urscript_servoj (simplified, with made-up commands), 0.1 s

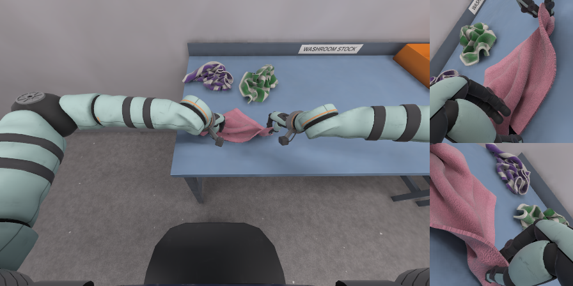R joints 90 80 -95 126 51 -51 88, 508 -208 838, 8 3 -100, 94 32 8, 0, tips 12 32 105, 18 41 105, 3 43 105. L joints 87 43 -76 115 70 -81 91, 486 -8 849, 0 0 -100, -86 51 0, 25, tips 13 -21 104, 18 -58 105, 3 -58 105. Torso joints 174. Base. Head 0 46. Camera 183 -1 1274, 52 0 -85, 0 -100 0
right: servoj([1.5653, 1.3990, -1.6556, 2.1981, 0.8907, -0.8844, 1.5401])
right: rq_move(255)
right: set_thumb([0.012, 0.032, 0.105])
right: set_index([0.018, 0.041, 0.105])
right: set_middle([0.003, 0.043, 0.105])
left: servoj([1.5167, 0.7465, -1.3288, 2.0062, 1.2134, -1.4121, 1.5817])
left: rq_move(176)
left: set_thumb([0.013, -0.021, 0.104])
left: set_index([0.018, -0.058, 0.105])
left: set_middle([0.003, -0.058, 0.105])
set_torso([0.174])
set_base([0.000, 0.000, 0.0000])
set_head([-0.0009, 0.8009])

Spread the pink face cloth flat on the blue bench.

right: servoj([1.5657, 1.3986, -1.6560, 2.1974, 0.8923, -0.8850, 1.5398])
right: set_thumb([0.019, 0.072, 0.080])
right: set_index([0.014, 0.014, 0.088])
right: set_middle([0.005, 0.029, 0.097])
left: servoj([1.4988, 0.7688, -1.3123, 1.9838, 1.2227, -1.2875, 1.3732])
left: rq_move(177)
left: set_thumb([0.012, -0.021, 0.105])
left: set_index([0.018, -0.059, 0.105])
left: set_middle([0.003, -0.059, 0.105])
